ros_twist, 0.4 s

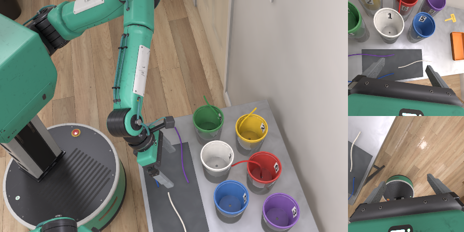R 644 -258 994, 0 0 -100, 0 -100 0, 110. L 668 71 985, 48 12 -87, 53 -83 18, 110. Camera 1005 -273 1996, -35 41 -84, 83 56 -7

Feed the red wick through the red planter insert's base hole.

finished: true
